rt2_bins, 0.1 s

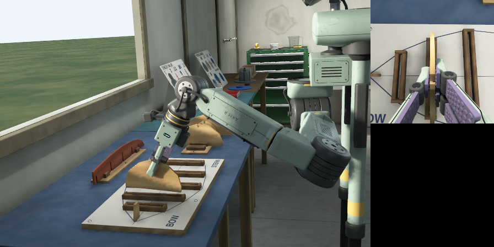R 638 305 100, 49 0 -87, -1 -100 0, 5. Base. Camera 252 1395 477, 25 -94 -22, -97 -24 -6

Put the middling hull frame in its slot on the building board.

0 129 128 126 127 128 127 254 128 128 128
